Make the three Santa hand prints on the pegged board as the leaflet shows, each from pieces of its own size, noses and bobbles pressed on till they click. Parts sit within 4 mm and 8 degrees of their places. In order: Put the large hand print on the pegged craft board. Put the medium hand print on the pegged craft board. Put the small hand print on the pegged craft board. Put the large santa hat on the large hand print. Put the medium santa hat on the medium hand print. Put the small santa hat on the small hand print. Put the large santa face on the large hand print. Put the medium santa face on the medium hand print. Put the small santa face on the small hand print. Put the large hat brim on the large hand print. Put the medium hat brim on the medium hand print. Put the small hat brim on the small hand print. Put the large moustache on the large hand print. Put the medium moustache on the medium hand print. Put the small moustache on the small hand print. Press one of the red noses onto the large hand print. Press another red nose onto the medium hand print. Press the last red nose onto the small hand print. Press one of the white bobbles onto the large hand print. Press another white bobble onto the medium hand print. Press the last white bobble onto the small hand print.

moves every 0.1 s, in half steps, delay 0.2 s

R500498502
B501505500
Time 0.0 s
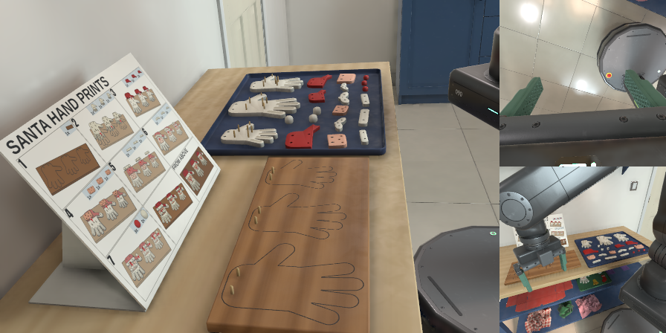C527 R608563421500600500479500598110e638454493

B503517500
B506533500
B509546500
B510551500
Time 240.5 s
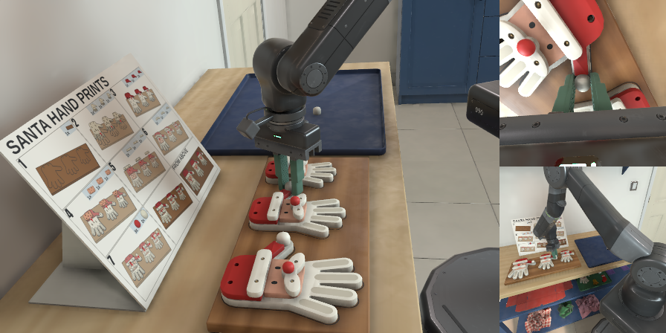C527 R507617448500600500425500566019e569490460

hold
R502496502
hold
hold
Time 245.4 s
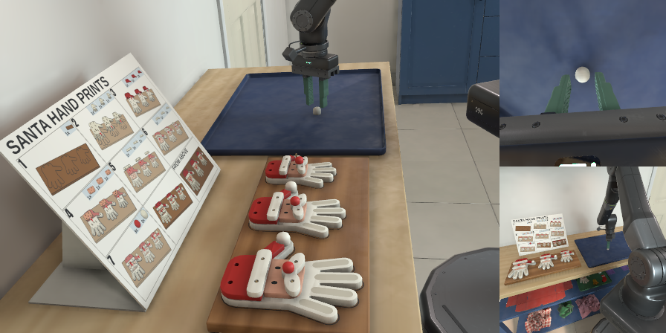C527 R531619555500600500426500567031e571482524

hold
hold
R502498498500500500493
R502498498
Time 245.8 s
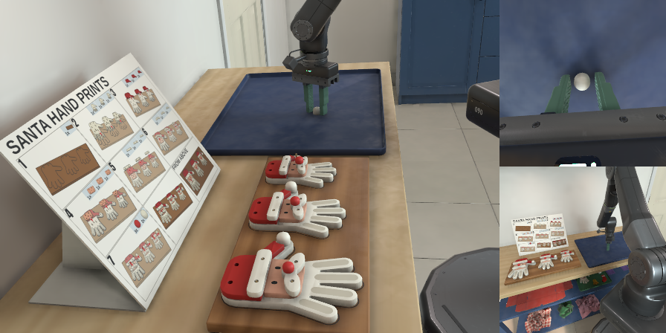C527 R531623555500600500426500567031e569485524

hold
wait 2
R502498500500500502493
hold
R502498500500500500493
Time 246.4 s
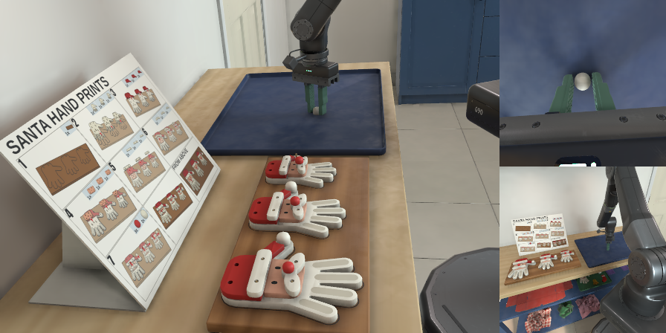C527 R531623555500600500426500567024e569485524

R502498498
hold
hold
hold
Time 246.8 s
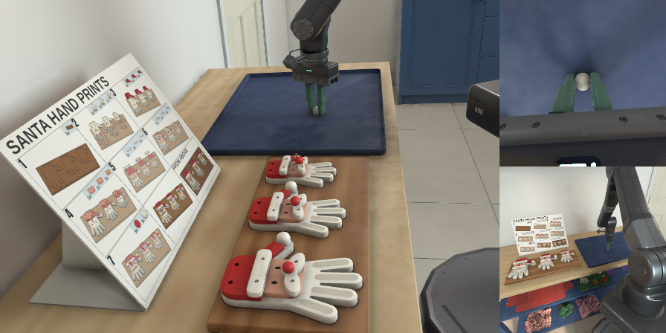C527 R531623555500600500426500567019e569485524

R499486488
R495476474
R490472445
R483476419
R476478400
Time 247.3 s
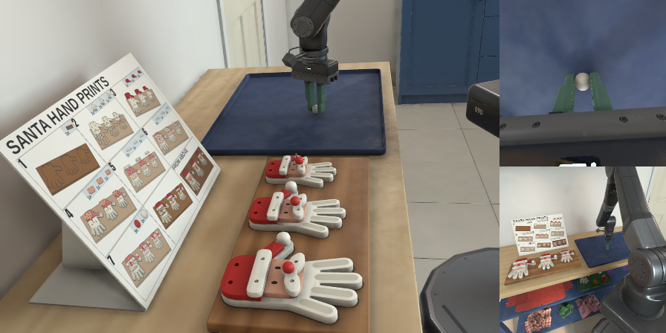C527 R531620552500600500426500567019e570483522

R474484394
R473484392
R475484390
R475484390
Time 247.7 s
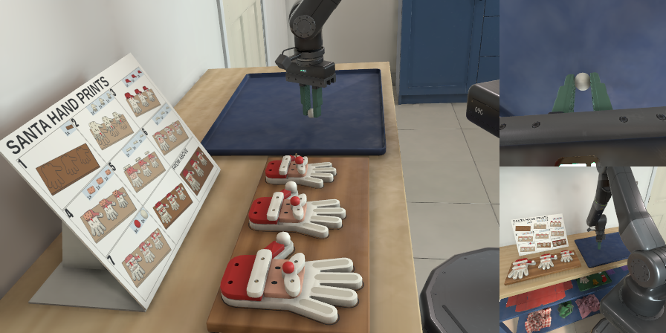C527 R526616533500600501426500567019e570480509

R473484390
R473484392
R476486394498498500500
R476490400
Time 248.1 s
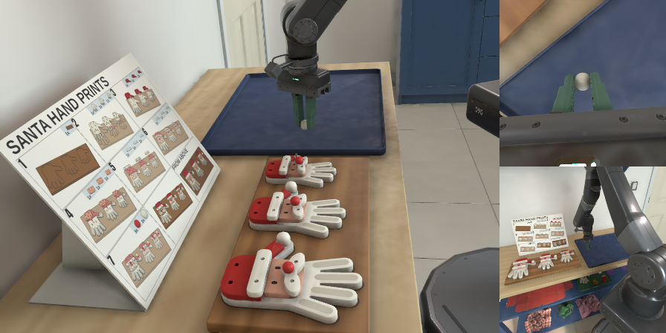C527 R519613509500600501426500567019e570478494

R480496410
R484504435
R491508461
R498506482
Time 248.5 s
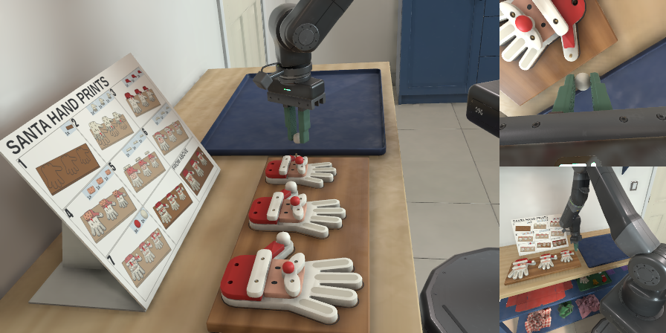C527 R514611487500600500425500567019e571479482

hold
hold
hold
hold
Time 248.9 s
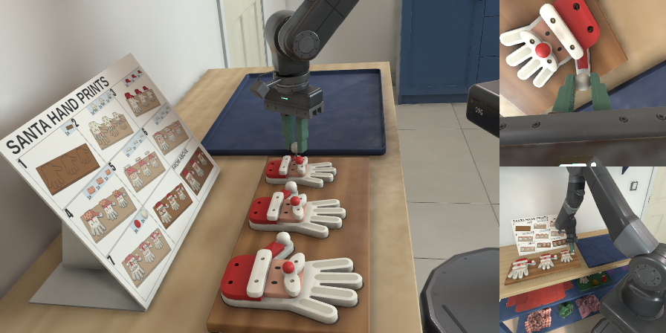C527 R513613482500600500425500567019e570481479

hold
hold
R500500502
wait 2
R502498500
hold
R502502500
R500508500
